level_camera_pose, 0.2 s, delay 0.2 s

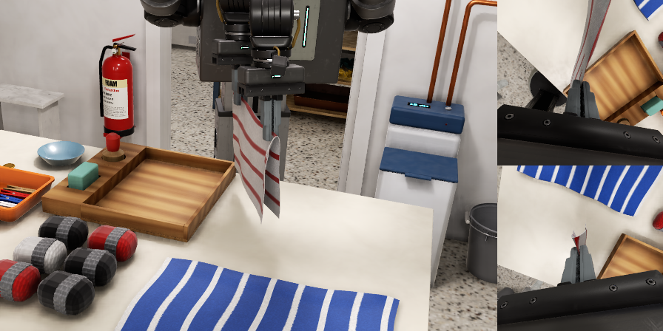R 65 427 1043, 6 98 -16, -94 0 -34, 3. L 9 428 1224, 5 99 -16, -94 0 -33, 3. Base. Camera 658, 3 43 90, 100 -6 0
R516607511506598484406500466003 L502607556505599484406500467003 B500500500

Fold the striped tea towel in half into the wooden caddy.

R516607511506598484406500466004 L502607556505599484406500467005 B500500451
